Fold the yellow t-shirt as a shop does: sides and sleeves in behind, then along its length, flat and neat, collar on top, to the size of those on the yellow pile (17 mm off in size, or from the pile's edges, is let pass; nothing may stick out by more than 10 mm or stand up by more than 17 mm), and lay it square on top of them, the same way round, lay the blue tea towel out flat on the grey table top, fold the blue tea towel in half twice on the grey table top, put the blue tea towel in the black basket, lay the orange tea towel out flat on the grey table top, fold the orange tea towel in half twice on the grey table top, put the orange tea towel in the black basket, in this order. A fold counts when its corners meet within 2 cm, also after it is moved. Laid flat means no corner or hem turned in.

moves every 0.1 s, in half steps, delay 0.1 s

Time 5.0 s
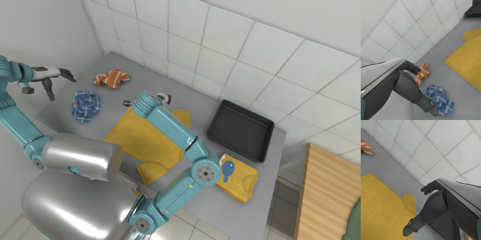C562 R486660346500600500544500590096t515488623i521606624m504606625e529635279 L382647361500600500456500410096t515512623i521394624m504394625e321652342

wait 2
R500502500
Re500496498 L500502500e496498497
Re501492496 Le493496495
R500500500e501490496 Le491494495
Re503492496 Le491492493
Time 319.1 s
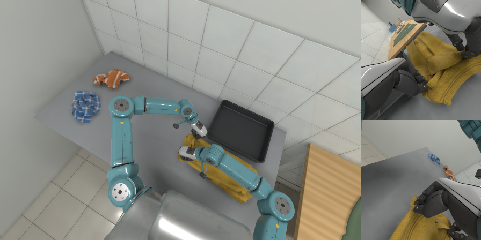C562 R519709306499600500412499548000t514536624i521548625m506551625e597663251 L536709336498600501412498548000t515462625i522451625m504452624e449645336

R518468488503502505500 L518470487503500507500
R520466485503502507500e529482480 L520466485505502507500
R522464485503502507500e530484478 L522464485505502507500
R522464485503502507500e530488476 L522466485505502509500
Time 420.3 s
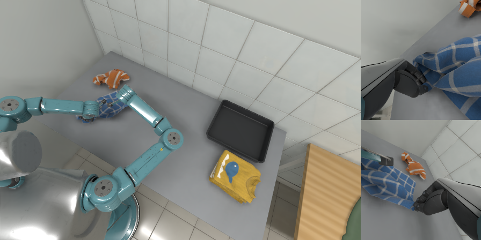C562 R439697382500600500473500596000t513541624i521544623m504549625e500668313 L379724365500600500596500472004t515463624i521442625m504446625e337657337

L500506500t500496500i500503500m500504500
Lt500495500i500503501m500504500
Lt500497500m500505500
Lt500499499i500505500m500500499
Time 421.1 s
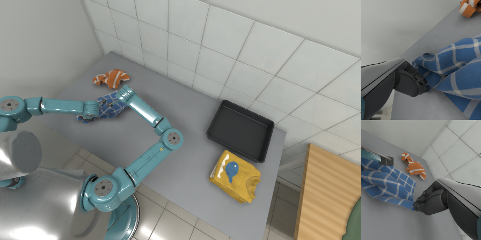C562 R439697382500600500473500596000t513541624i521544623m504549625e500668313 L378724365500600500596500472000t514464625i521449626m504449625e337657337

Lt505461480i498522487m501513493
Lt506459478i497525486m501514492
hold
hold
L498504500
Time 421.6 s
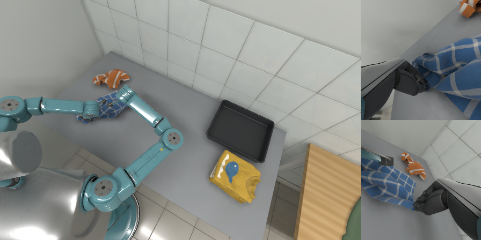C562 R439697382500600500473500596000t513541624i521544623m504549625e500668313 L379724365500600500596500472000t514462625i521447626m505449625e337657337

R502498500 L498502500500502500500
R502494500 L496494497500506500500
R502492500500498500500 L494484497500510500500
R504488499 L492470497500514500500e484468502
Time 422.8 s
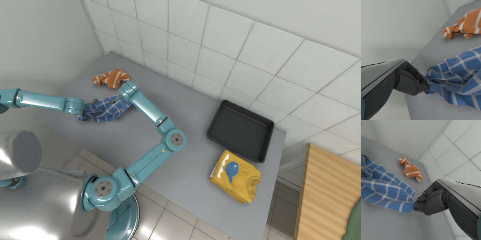C562 R443687381499600502470498595000t513541624i521544623m504549625e502664311 L376703365499600502577502436000t515461625i521447626m505449625e327640336

R513466496 L501448510504532503500e475462488
R515466496504498501500 L501448510504532503500e476460486
R515466496504498501500 L502448510504534503500
R517464496504498501500 L504448513504532503500
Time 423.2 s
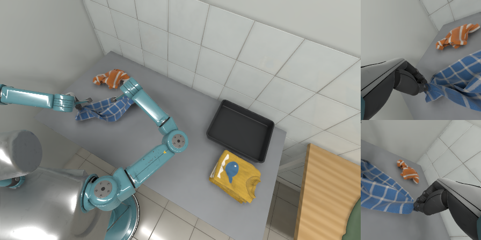C562 R446680380498600505468495595000t513541624i521544623m504549625e504662310 L376692367498600505559505419000t515461625i521447626m505450625e322632334

R515464496504498503500 L502448512502532502500
R515464496504498503500 L502448512502532502500
R515462496504498501500 L502448510504532503500
R515462494504498499500 L502448510506532503500
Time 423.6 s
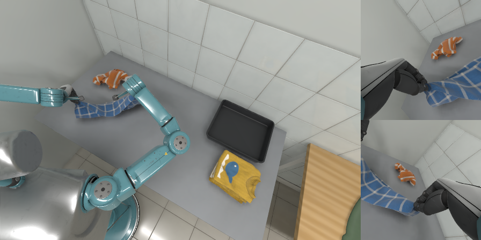C562 R449672379497600508467492594000t513541624i521543623m504549625e505659308 L377681370497600507538508408000t516461625i521447626m505450625e316627331

R515462494506498499500 L502448510508530503500
R513462494508498499500 L502448510508530503500
R513462494508498497500 L502446510508530503500
R515458494508498497500 L502446512508530503500
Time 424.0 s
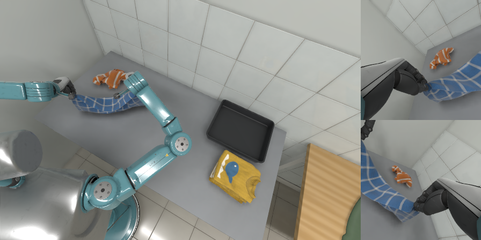C562 R452664378498599513465487593000t513541624i521543623m504549625e506657307 L378669372497599513515513402000t516461625i521446626m505450625e311623328

R515458494507498497500e508480489 L504448513508530503500
R515460494507498497500 L504448513508530503500
R515458494508498497500 L504446511508528503500
R515458494508498497500 L502448512508528503500
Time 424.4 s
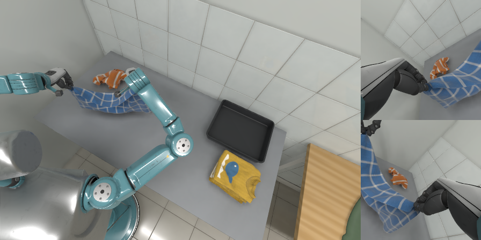C562 R455654377500598518464483592000t513541624i521543623m504549625e508653305 L378658375498598519493519402000t516461625i521446626m505451625e306621326

R513460494506498499500 L502450512506528503500
R511462494506498499500 L502456510506526503500
R511468496506498499500 L503462508506522503500
R511474496504498499500 L503470507504516503500
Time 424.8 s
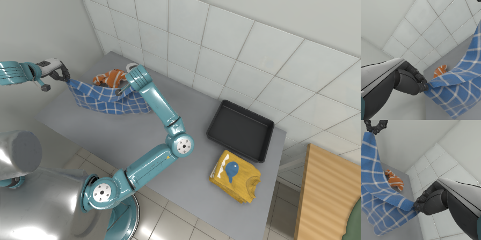C562 R458646376500597523462479590000t513541624i521543623m504549625e508650304 L379648377500597524474523406000t517461625i521446626m505451625e303620324

R507482497504500499500 L503478507504512501500
R502488498 L501486504502508500500
R502492500 L500492502502504500500
hold
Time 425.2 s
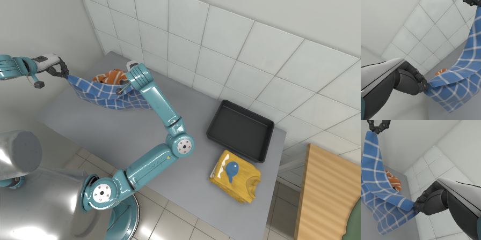C562 R459642375501597526462477589000t513541624i521543623m504549625e508649304 L379643378501597525466524409000t517461625i521446626m505451625e302620323

hold
hold
hold
hold
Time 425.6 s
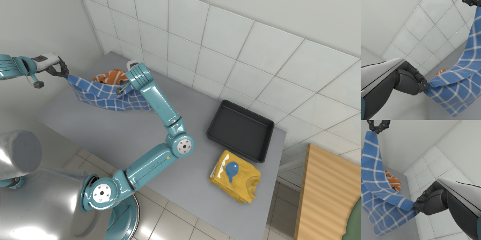C562 R460642376501597526462477589000t513541624i521543623m504549625e508649304 L379643379501597526466525409000t517461625i521446626m505451625e302619323

R500500500500498500500
hold
hold
hold
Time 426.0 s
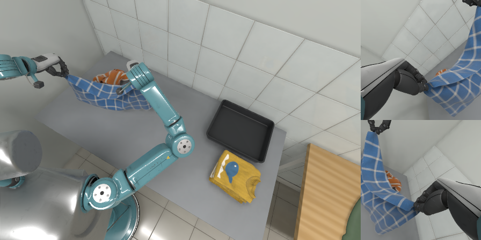C562 R460642376501597526461477589000t513541624i521543623m504549625e508649304 L379643379501597526466525409000t517461625i521446626m505451625e302619323

hold
hold
B500499499
B501496490
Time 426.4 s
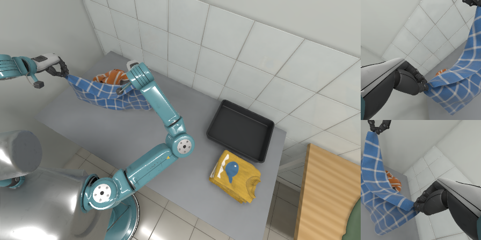C562 R460642376501597526461477589000t513541624i521543623m504549625e508649304 L379643379501597526466525409000t517461625i521446626m505451625e302619323

B502490476
B503482460
B503476448
B504472438
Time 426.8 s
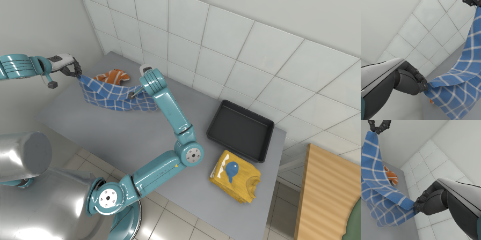C562 R477642369503597525469477592000t513541624i521544623m504549625e517649296 L398643379504597526458525413000t517461625i521446626m505451625e312620330

R500500498 B504470433
B504470432
B504471435
B503474441
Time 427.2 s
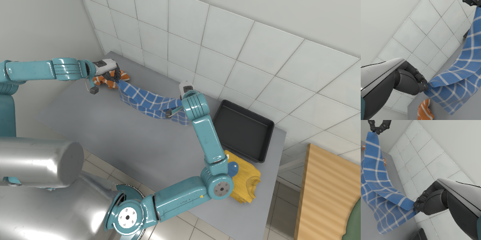C562 R517642349508597524489477597000t513542624i521544623m504549625e540649270 L441643375508597524441525423000t517461625i521446626m505451625e346619343

B503478452
L498500500500502500500 B502485465
Rm501484491 B501492480
hold
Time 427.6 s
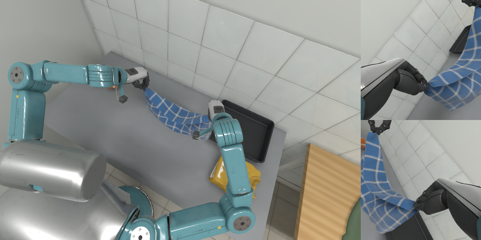C562 R541643330511597523502477597000t512545623i521542623m504552626e554649247 L469643367511597523431524432000t517461625i521446626m505451625e374619349

L496498501
hold
hold
hold
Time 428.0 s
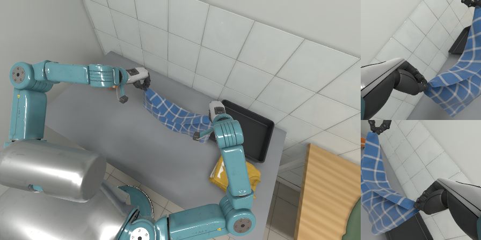C562 R540642330511597523502477597000t512545623i520541622m503552627e554649245 L469643367512597523431525432000t517461625i521446626m505451625e375620349

hold
hold
hold
R499500506 L497500508
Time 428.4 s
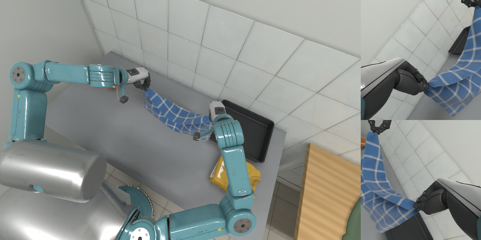C562 R540642330511597523502477597000t512545623i520541622m503552627e554649245 L469643367512597523430525432000t517461625i521446626m505451625e375620349

R498502516 L491502517
R494504529502500498500 L485504534502500498500
R492506541505500497500 L479506549504500499500
R493508549505500497500 L473506559504500499500
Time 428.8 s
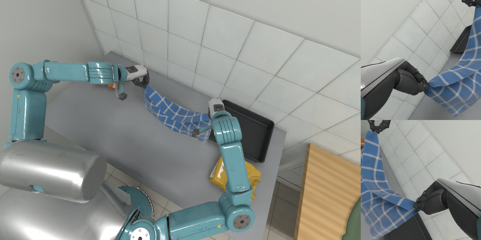C562 R540643333512596524502476597000t512545623i520541622m503552627e554649247 L467643370512596524431525433000t517461625i521446626m505451625e373621350

R492508553504500499500 L471506560505500497500
R490508555506500499500 L471506562505498497500
R490508555507500497500 L473506563507498497500
R492508553505500497500 L473506561e473512502
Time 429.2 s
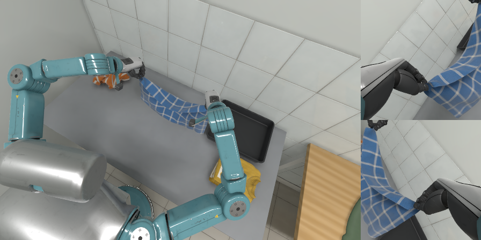C562 R538644345513595527501473596000t512545623i520541622m503552627e552649255 L462645383514595527431529433000t517461625i521446626m505451625e367626352

R492508553505498497500 L471506562504500499500
R490506553507498497500 L471504562507498497500
R492508553507500497500 L473508561507498497500
R492508551 L473506559
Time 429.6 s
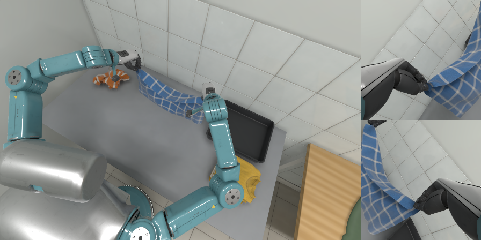C562 R536646356515594530500469595000t512545623i520541622m503553627e548650263 L456646397515594530432532434000t517461625i521446626m505452625e363629353

R493506547504500499500 L476506553504500499500
R493504533 L482504540
R495504519502500498500t508533481 L488502525502500498500
R501500508502500498500
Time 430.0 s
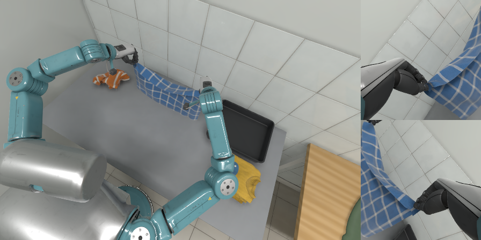C562 R535647367516593533499467594000t512545623i520541622m503553627e545650270 L450647409516593533433535434000t517461625i521446626m505452625e360632354

L500500502
R500500500 L500500500
hold
hold
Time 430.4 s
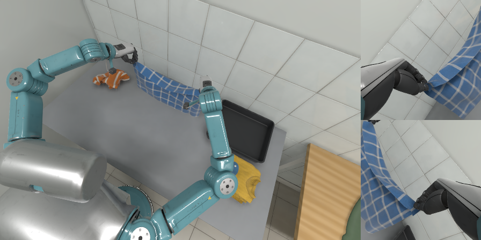C562 R535647367517593534499466594000t512545623i520541622m503553627e544650270 L450647409517593533433536435000t517461625i521446626m505452625e360633354

hold
hold
R498500500
hold
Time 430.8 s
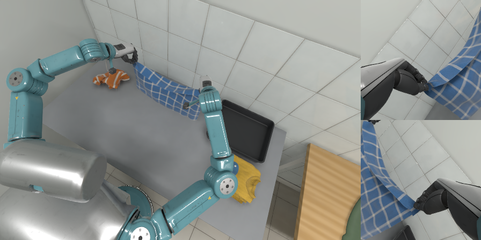C562 R535647367517593534499466594000t512545623i520541622m503553627e544650270 L450647409517593533433536435000t517461625i521446626m505452625e360633354

hold
hold
hold
hold
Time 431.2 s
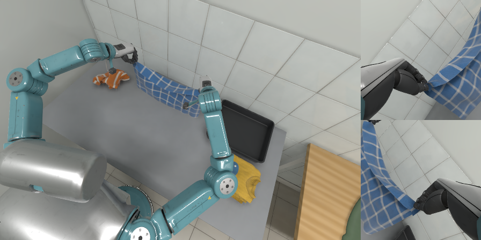C562 R534647367517593534499466594000t512545623i520541622m503553627e544650271 L450647409517593533433536435000t517461625i521446626m505452625e360633354

hold
hold
hold
hold
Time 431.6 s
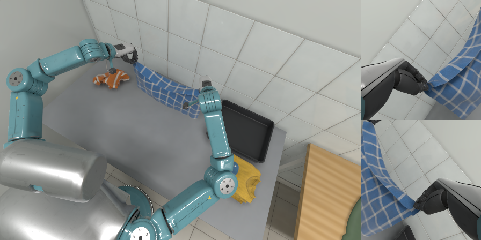C562 R534647367517593534499466594000t512545623i520541622m503553627e544650271 L450647409517593533433536435000t517461625i521446626m505452625e360633354

hold
hold
hold
hold
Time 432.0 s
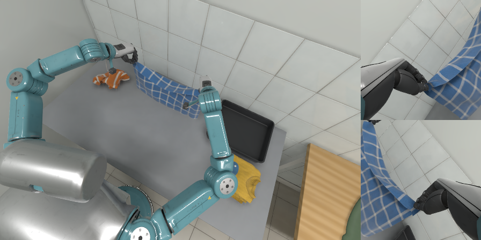C562 R534647367517593534499466594000t512545623i520541622m503553627e544650271 L450647409517593533433536435000t517461625i521446626m505452625e360633354

hold
hold
hold
hold
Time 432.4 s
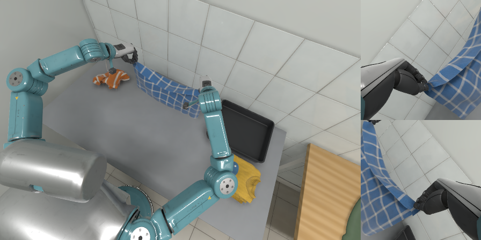C562 R534647367517593534499466594000t512545623i520541622m503553627e544650271 L450647409517593533433536435000t517461625i521446626m505452625e360633354

hold
hold
hold
hold
hold
